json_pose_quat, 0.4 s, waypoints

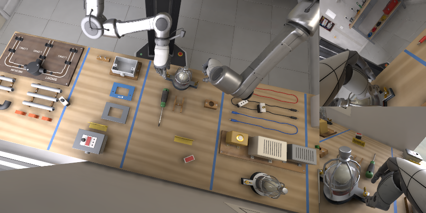R 466 6 920, 8 23 -97, 95 -32 0, 23, tips 14 23 134, 16 78 135, 7 47 79, -11 43 71. L 516 187 967, -6 -21 -98, 96 -29 0, 6, tips 16 -34 134, 16 -67 136, 7 -46 78, -11 -44 71. Base. Camera 865 -52 1675, -27 2 -96, 2 100 2
{"right": {"position": [0.466, 0.006, 0.920], "rotation": [0.069, -0.805, -0.581, -0.100], "gripper": 0.023, "thumb": [0.014, 0.023, 0.134], "index": [0.016, 0.078, 0.135], "middle": [0.007, 0.047, 0.079], "ring": [-0.011, 0.043, 0.071]}, "left": {"position": [0.516, 0.187, 0.967], "rotation": [0.065, 0.797, 0.593, -0.089], "gripper": 0.006, "thumb": [0.016, -0.034, 0.134], "index": [0.016, -0.067, 0.136], "middle": [0.007, -0.046, 0.078], "ring": [-0.011, -0.044, 0.071]}, "base": [0.000, 0.000, 0.000]}

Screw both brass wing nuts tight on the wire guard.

{"right": {"position": [0.551, -0.049, 0.976], "rotation": [0.045, -0.729, -0.678, -0.083], "gripper": 0.022}, "left": {"position": [0.516, 0.230, 0.997], "rotation": [0.061, 0.953, 0.294, -0.047], "gripper": 0.007, "index": [0.017, -0.066, 0.136], "middle": [0.006, -0.047, 0.080], "ring": [-0.011, -0.043, 0.071]}}
